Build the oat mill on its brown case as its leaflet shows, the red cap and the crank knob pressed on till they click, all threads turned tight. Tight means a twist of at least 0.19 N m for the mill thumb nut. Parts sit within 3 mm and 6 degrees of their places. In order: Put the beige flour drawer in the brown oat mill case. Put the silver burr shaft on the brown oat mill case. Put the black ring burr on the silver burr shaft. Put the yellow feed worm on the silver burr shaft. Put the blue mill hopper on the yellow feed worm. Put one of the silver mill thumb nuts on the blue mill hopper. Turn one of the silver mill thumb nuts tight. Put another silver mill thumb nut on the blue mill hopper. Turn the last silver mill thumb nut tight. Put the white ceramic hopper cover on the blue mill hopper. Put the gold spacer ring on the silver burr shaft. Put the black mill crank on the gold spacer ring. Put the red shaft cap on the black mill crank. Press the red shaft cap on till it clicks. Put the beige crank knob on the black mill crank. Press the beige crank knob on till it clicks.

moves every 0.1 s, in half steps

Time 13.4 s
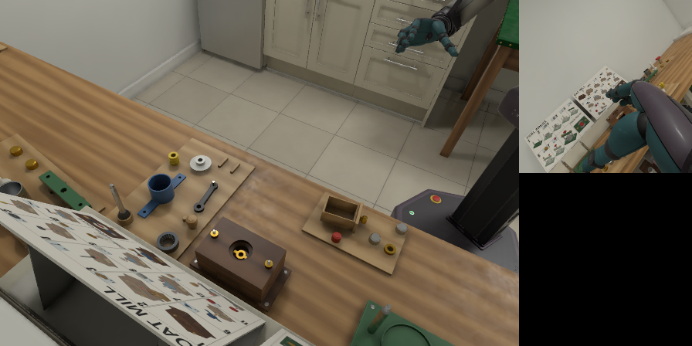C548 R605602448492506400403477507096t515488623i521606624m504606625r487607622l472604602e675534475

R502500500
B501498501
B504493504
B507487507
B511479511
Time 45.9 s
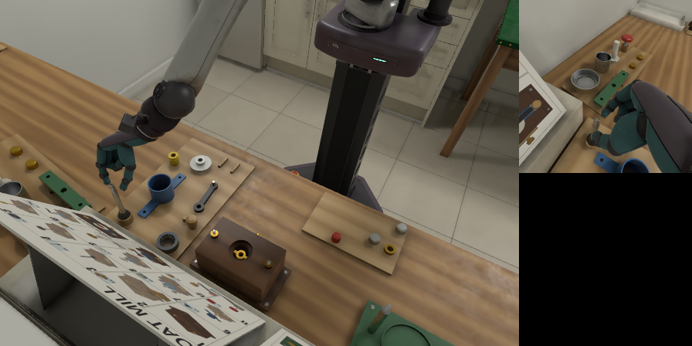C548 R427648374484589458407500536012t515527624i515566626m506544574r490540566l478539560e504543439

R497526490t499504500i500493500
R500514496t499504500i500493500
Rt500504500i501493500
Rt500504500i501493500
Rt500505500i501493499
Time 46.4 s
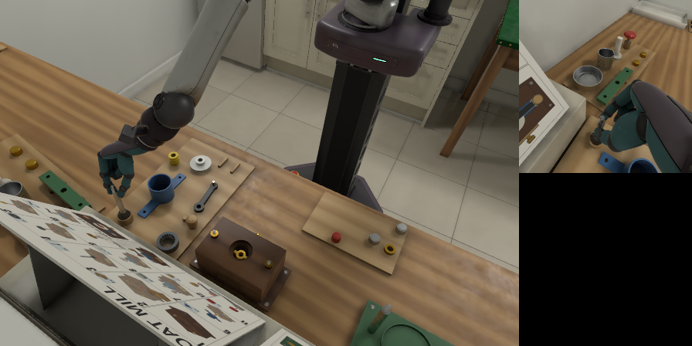C548 R427651372484589457407500536003t515532624i516558626m506544574r490540566l478539560e503547438

Rt501502499i501495498
Rt501507498i501492497m500500498r500500498l501500498
Rt501512496i502488495m500500497r500500497
Rm500500497r500500497l501500497
Rt501513496i502487495m500500497r500500497
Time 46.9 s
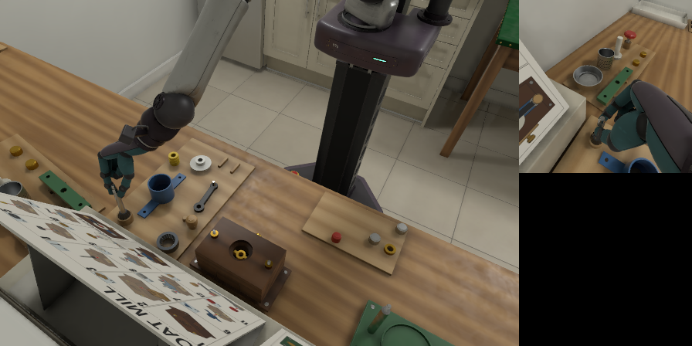C548 R427651372484589457407500536001t515533624i516555626m506544571r490540564l479539558e503547438

R502490502i502488496m500500497r500500497l501500497
R502480502m500500497r500500497
R502462500m500500497r500500497l500500498
R504444500i502487495m500500497r500500497l500500498
R523434492
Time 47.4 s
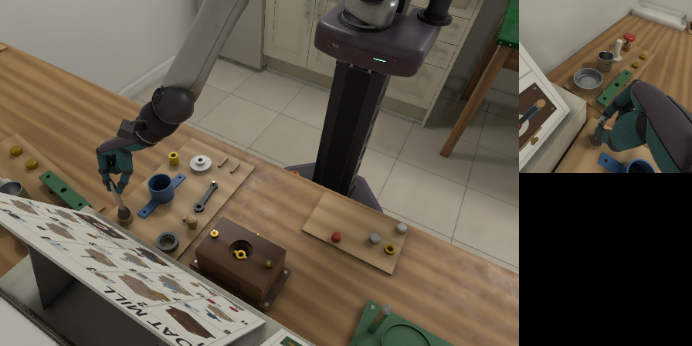C548 R427647372484589457407500536001t515534624i516555626m506544567r490540560l479539554e504544439

R555436480m500500497r500501498l500501498
R588446465
R609454458
R617458457m500501498r500501499l500501499
R620460455
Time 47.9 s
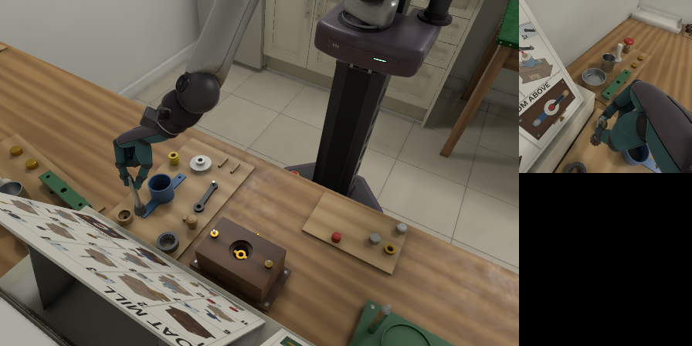C548 R443636366484589457407500536001t514534624i516555626m506545564r490541558l479540552e512532437

R620460455
R620462453i502488496r499501499l500501499
R620462453
R622464453
R622470453
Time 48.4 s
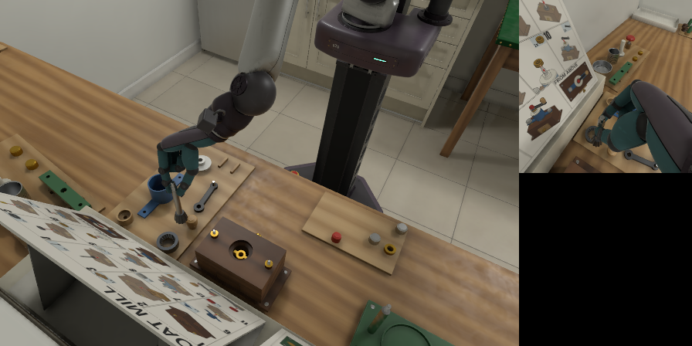C548 R465629357484589457407500536002t514534624i516555626m506545563r490542556l478542551e522525433

R624476453
R622484453
R622490453
R603510461
R573538474
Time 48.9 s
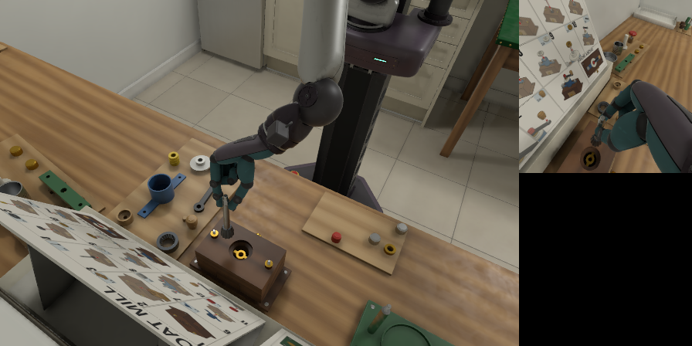C548 R490625347484589457407500536002t514534624i516555626m506545563r490542556l478542551e532523426

R540558486
R517560496t503512496r500501499
R504546500
R502526504
hold
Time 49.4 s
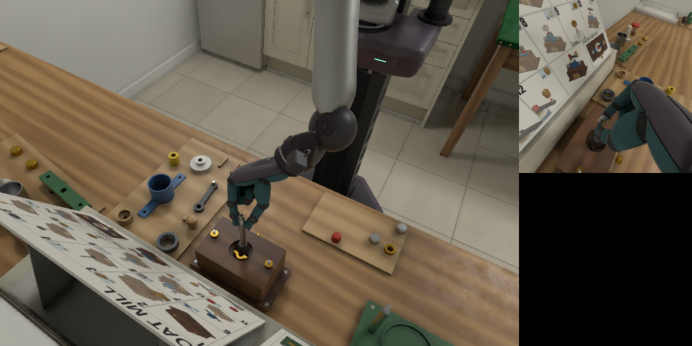C548 R497636343484589458407500536001t515534624i516556626m506545563r490543556l478542551e533529420

hold
hold
hold
hold
hold
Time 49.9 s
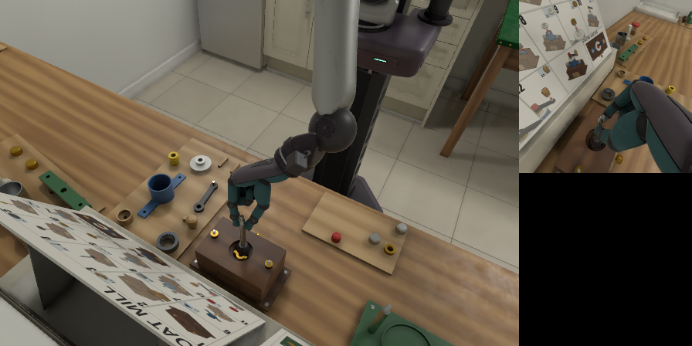C548 R497637344484589457407500536001t515534624i516556626m506545563r490543556l478542551e533529420

R498496504
R496496504
hold
hold
hold
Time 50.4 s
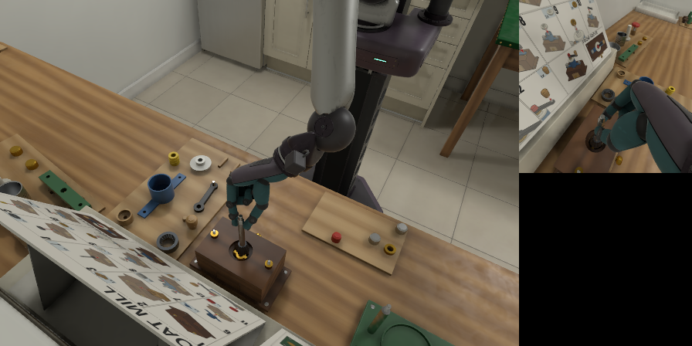C548 R496636344484589457407500536001t515534624i516556626m506545563r490543556l478542551e533529420

hold
R502502502500500504500
R502506502501500506500
R502512502
R500514502
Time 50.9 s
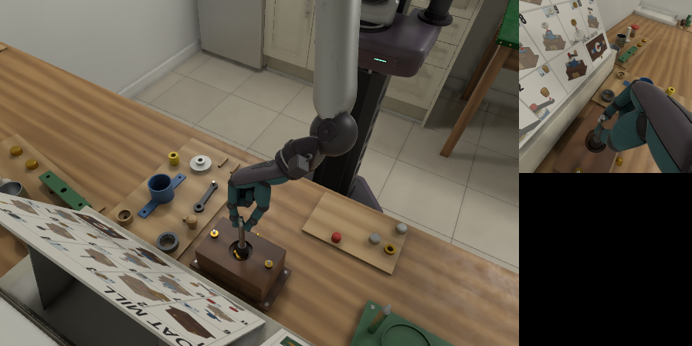C548 R497638344482589458407497536001t515534624i516556626m506545563r490543556l478542551e533530419

R500516504500500502500
R500516504
R500512504
hold
R500500502
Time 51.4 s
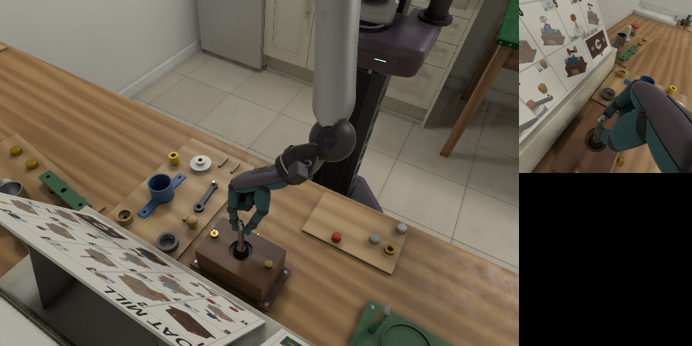C548 R496641344481589458407497536001t515534624i516556626m506545563r490543556l478542551e533532418

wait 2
R500498502t501506499i501493498
Rt501500500i500499500
Rt500498500i500502500
Rt500496500i499504500
Rt500490500i499513499m500500502r500499502l500499501
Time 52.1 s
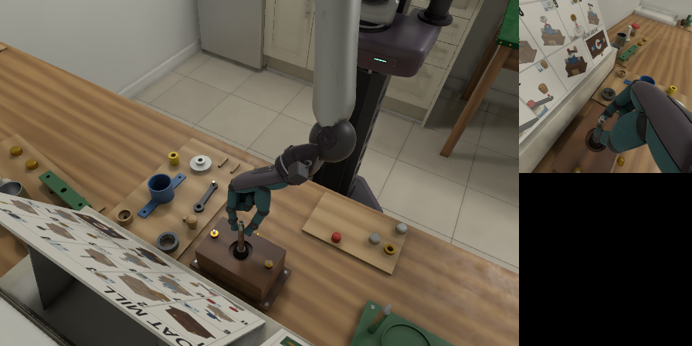C548 R496641344481589458407497536005t515531624i516558626m506545563r490543556l478542551e533532418

Ri499513499m500498506r501497503l501498505
Rt500497500i500508499m500499504r500498506l500499504
Rm500499507r500499504l501498504
Ri500499500l501499504
Rm500500505r500500502l501499504
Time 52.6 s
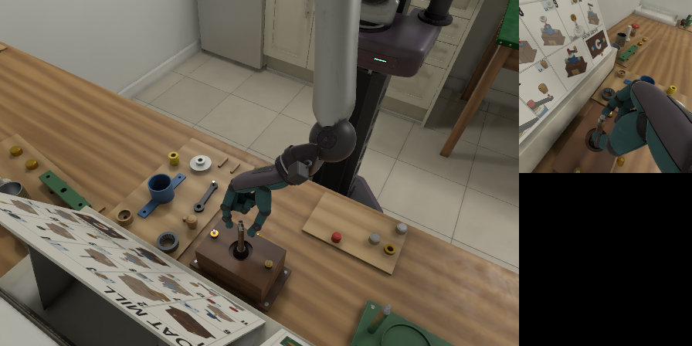C548 R496641344481589458407497536016t515525624i515569625m506543571r490540562l479539557e533532418

Rr500500502
Rm500500502r500500502
Rr500500502l500500501
Rm500500501r500500502
Rr500500502
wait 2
R505478511
R506460523t500494500i500506500
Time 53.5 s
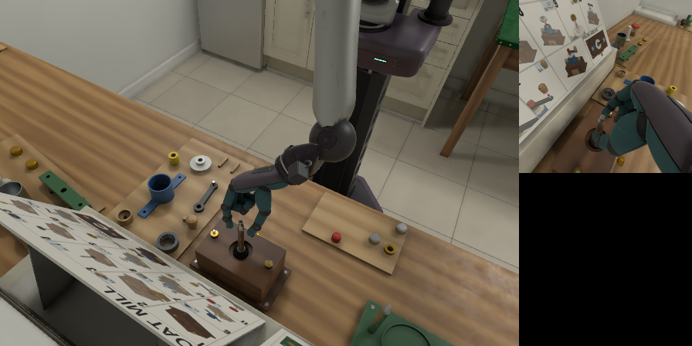C548 R496641344481589458407497536015t515525624i515569625m506543574r490540566l479539559e533532418

R495458544496498500500t500482500i500518500
R477476566494494501500
R451514581492492501500
R432546585490490501500
R415570577488488501500
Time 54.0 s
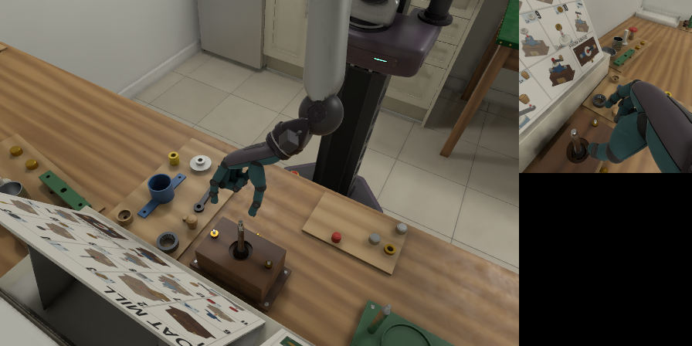C548 R491638356482587454405497532042t515508624i515586625m506544574r490540566l479539559e531525425

R404580564486486500500
R393580542486486500500
R386578526486488500500
R383574507488488501500
R386566497488488501500
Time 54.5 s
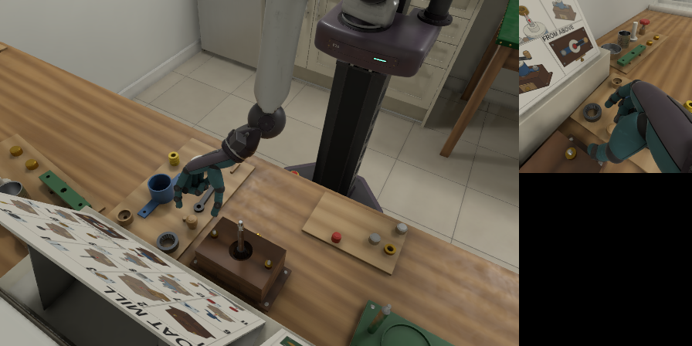C548 R470654363486582444403500524042t515507624i515586625m506544574r490540566l479539559e517536427

R404552493490490503500
R428538494
R458520495494496501500
hold
R494500501
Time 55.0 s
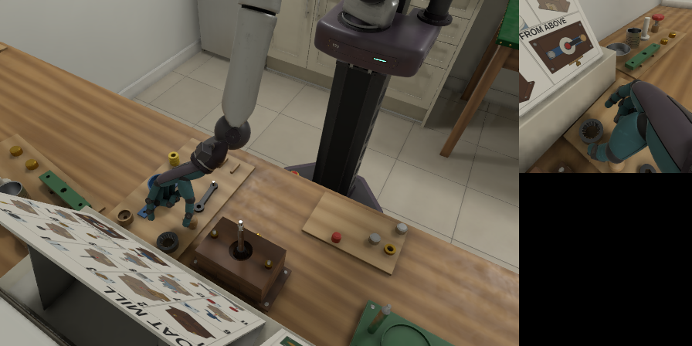C548 R456662362489579440402500519042t515507624i515586625m506544574r490540566l479539559e508547430

hold
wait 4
R502498498
hold
hold
hold
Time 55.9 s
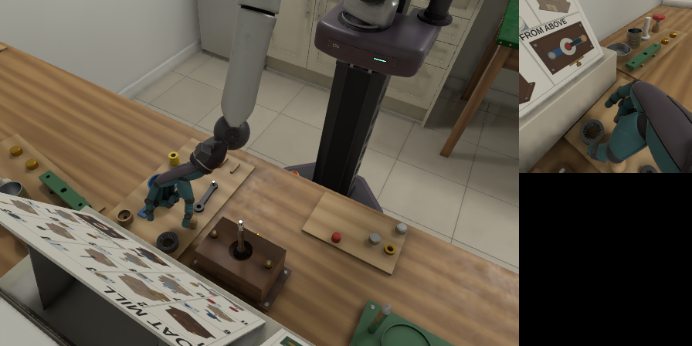C548 R456662362489579439402500519042t515507624i515586625m506544574r490540566l479539559e508547430

hold
R501516494
R498534484
R496548477
R497550475t500505500i500495500
R496544479
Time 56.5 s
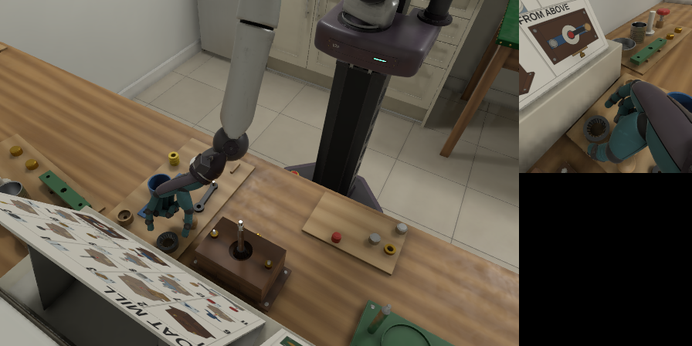C548 R455667359489579439402500519042t515508624i515586625m506544574r490540566l479539559e508554428

R498538484t500505500i500495500
R499524490t500504500i500495500
R500514496i500495500
Rt500503500i500495500
Rt500503500i500495500
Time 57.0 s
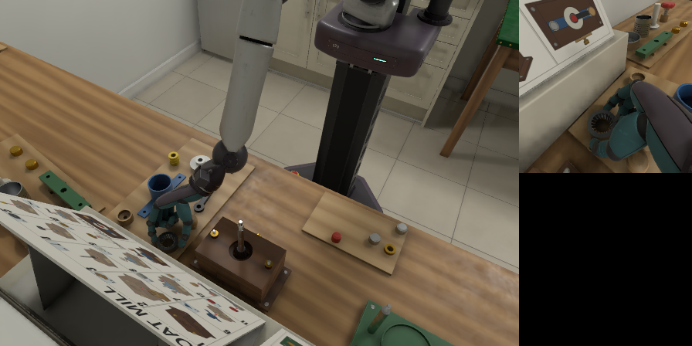C548 R455674356489579439402500519031t515514624i515578625m506544574r490540566l479539559e508559425

Rt500504500i500495500
Rt500499500i500501500
Rt500506499i500494499
Rt501513498i501488498m500500497r500500497l501501498
Rt501518497i502482496
Rm500500497r500500497l501500497
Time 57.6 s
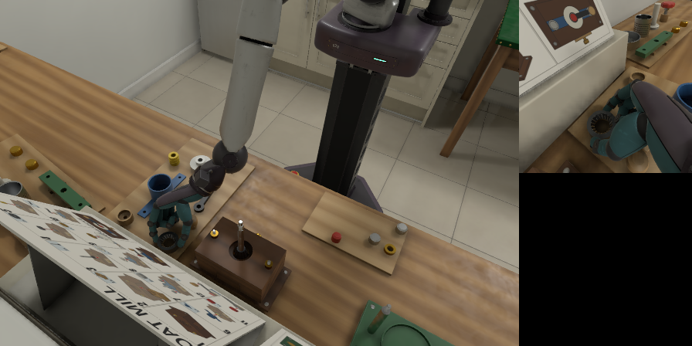C548 R455674356489579439402500519027t515517624i515574625m506544572r490540564l479540558e508559425

R500490502t501518497i502482496m500500497r500500497l501500497
R500480502m500500497
R504462500m500500497r500500497l500500498
R508444499m500500497r500500497l500500498
R523424494
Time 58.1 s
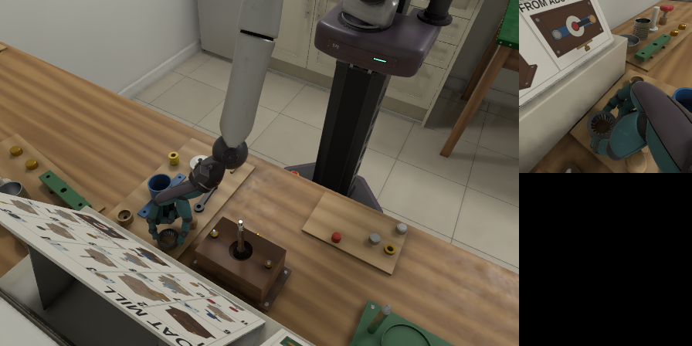C548 R455669356489579439402500519027t515517624i515574625m506544567r490540560l479539554e509555426

R545410489m500500497r500501498l500501498
R564398483
R577392480
R579392481m500501498r499501499l500501499e560408505
R579392481e561412509
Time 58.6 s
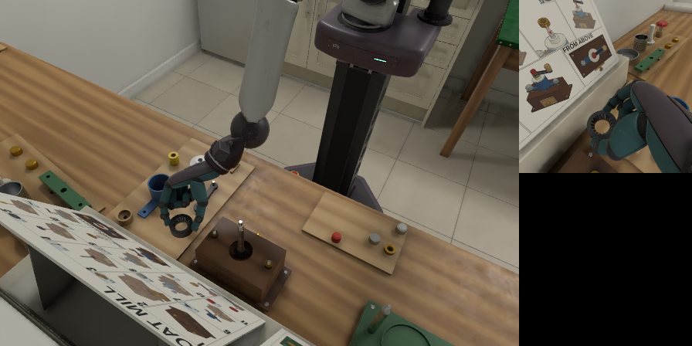C548 R467650353488579439402500519027t515517624i515574625m506544564r490541557l479541552e518537426

R581394479e561418513
R583396477r500501499l500501499
R591408476
R602424473
R599456475
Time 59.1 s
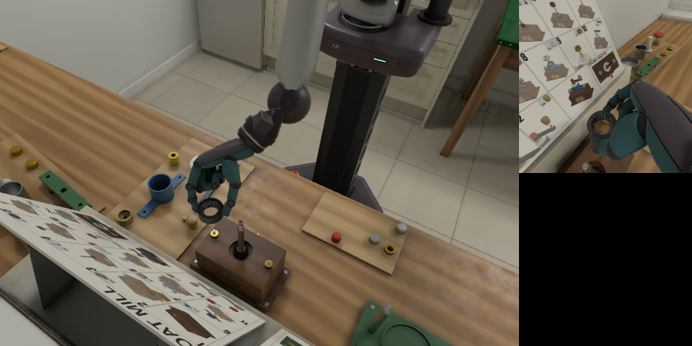C548 R484630347488579439402500519027t515517624i515574625m506545563r490542556l478542551e531522428

R587498477
R560538485
R533568494
R512584499
R504590502
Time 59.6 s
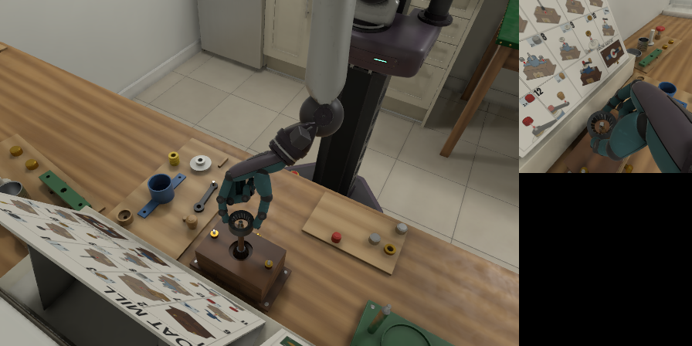C548 R496637344489579439402500519027t515517624i515574625m506545563r490542556l478542551e535526422

R500584504
R500570504
R500550504
hold
hold
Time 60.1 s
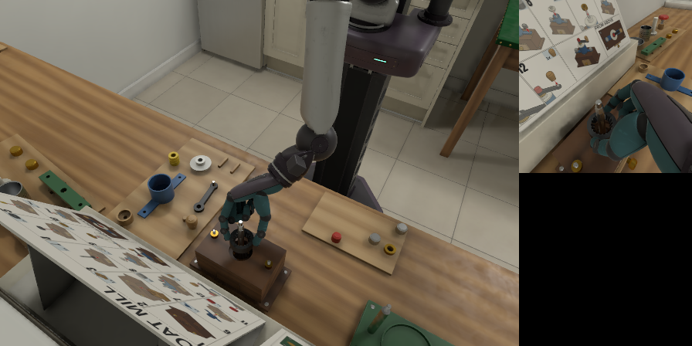C548 R496651344489579439402500519027t515517624i515574625m506545563r490542556l478542551e532536416

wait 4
R500498504
hold
hold
R498510502
R498522502
R498528502
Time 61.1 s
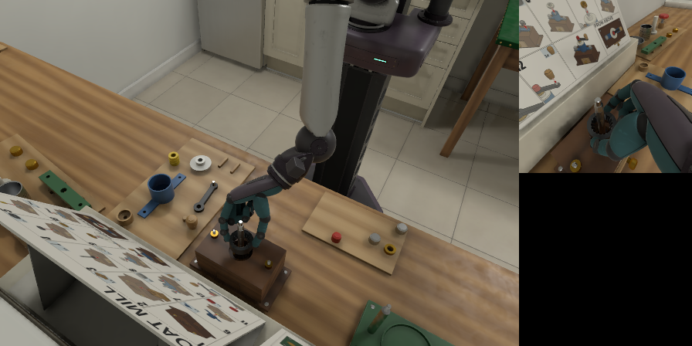C548 R496652344489579439402500519027t515517624i515574625m506545563r490542556l478542551e532537416

R500528502
R500524502
R500522504t501514498i501487498r500501500
R500514502t500505500i500496500
Rt500499500i500501500r500499500
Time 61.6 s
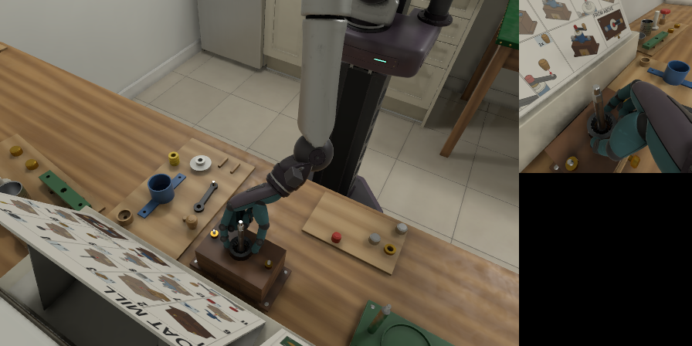C548 R496658344488579439402500519028t515517624i514574625m506545563r490543556l478542551e531541414

R500502502t500497500i500503500r500499500
Rt500495500i500504500
Rt501492500i501508500m500499505r500499504l501498502
Rt501495500m500498507l500499503
Rt500498500i500504500m500499509r500499507l501498506
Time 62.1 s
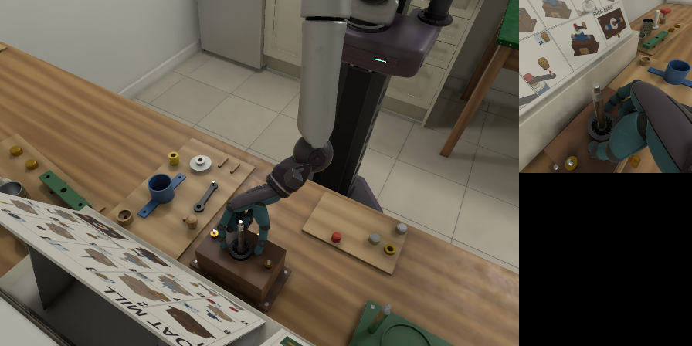C548 R496658344489579439402500519037t515510625i515581625m507544566r490541558l478541552e531542414

Rl500499503
Rm500501504r500500504l501498503
Rr500500502l500499503
Rr500500502
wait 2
R502482514
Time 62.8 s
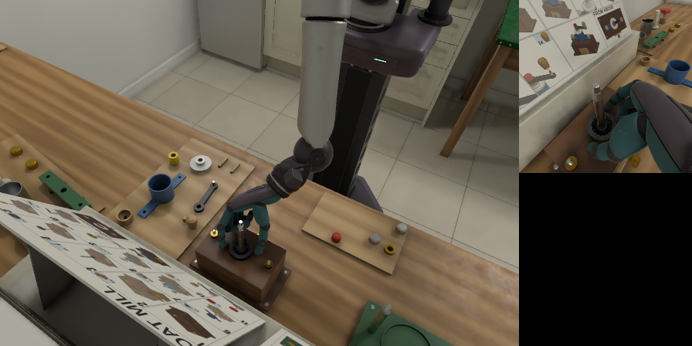C548 R496658344489579439402500519039t515509625i515584625m506544574r490540566l478539559e531542414

R503464527t500504500i500495500
R501446544
R495442560498500500500t500504500i500495500
R475462580496500502500t500504500i500495500
R457484598494500501500
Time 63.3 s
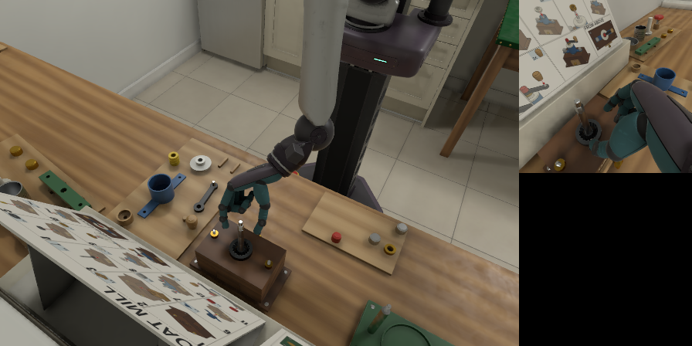C548 R496649352488578439402500519032t515514625i515577626m506544574r490540566l478539559e530532420

R440506610492500501500t500504500
R433516615490500501500t500501500i500497500
R431518615490500501500t501507499i501492499m500500499r500500499l501501499
R433520615490500501500t500502500i500501500m500500501r500500501l501500501
R433520615490500501500i500503500
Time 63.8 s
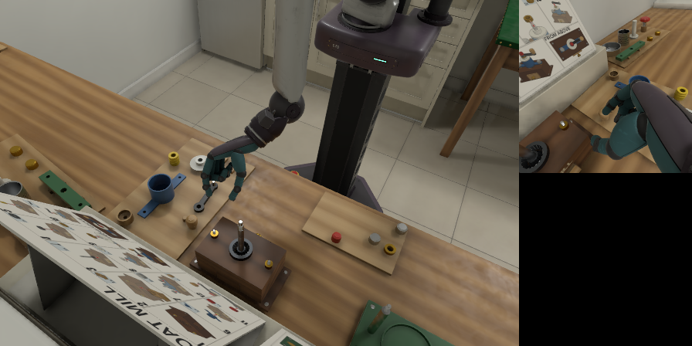C548 R482652375487574434402500519022t515520624i515571625m507544573r490540566l479539559e518532431

R433522617490500503500r500500501l500500501
R431520617490500503500t500499500
R433520615490500503500
R431520615490500501500
R433520615490500501500
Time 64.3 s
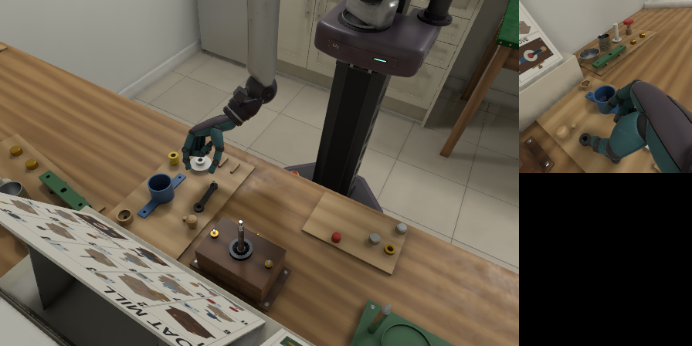C548 R468656398486569429402500519026t515518624i515575625m507544575r490540567l479539560e503537447

R433520615490500501500
R433520615490500503500
R435520612490500503500
R440518604490500503500
R452514585492500501500
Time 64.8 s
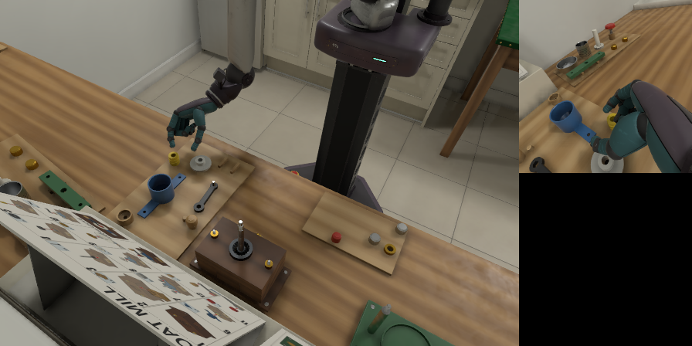C548 R456660419486564425402500519026t515518624i515575625m507544575r490540567l479539560e493543466

R463510562494500501500
R480504536
R492502517
hold
hold
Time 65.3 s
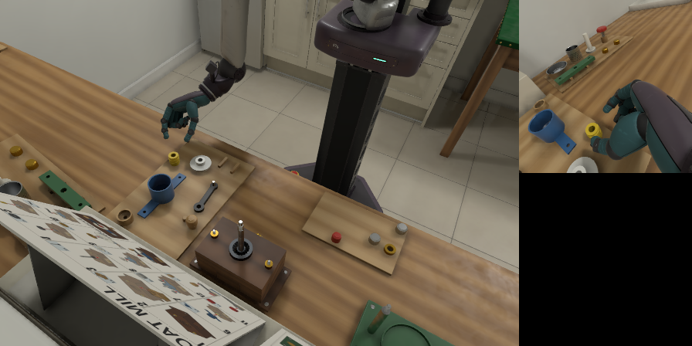C548 R450662429485562423402500519026t515518624i515575625m507544575r490540567l479539560e491546473

hold
hold
hold
R504498498
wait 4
R497514490
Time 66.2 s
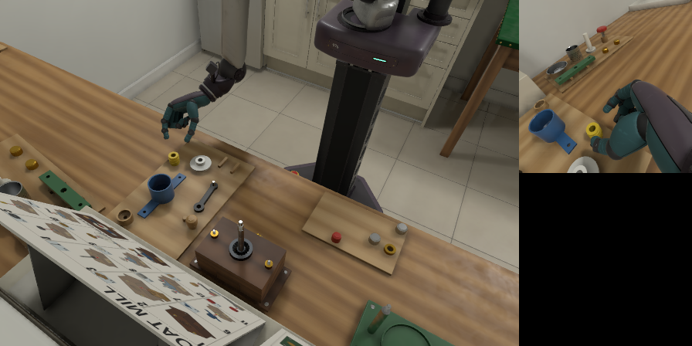C548 R450662428485562423402500519026t515518624i515575625m507544575r490540567l479539560e491546473

R494528477
R492542467
R494544467t500505500i500495500
R495542471
R497534475t500505500i500495500
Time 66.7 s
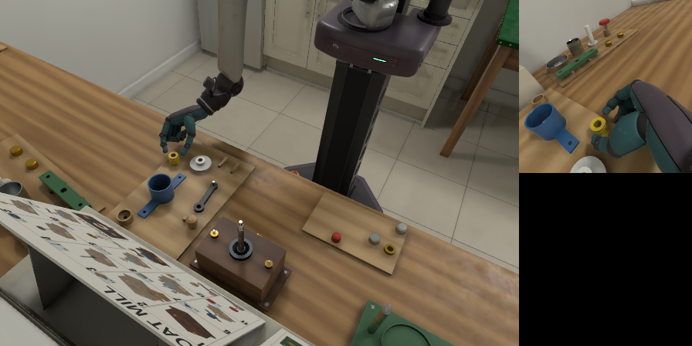C548 R448670422485562423402500519020t515522624i515571625m507544575r490540567l479539560e489553469

R498522484t500504500i500495500
Rt500504500i500495500
R500502498t500504500i500495500
Rt500504500i500495500
Rt500505500i500495500
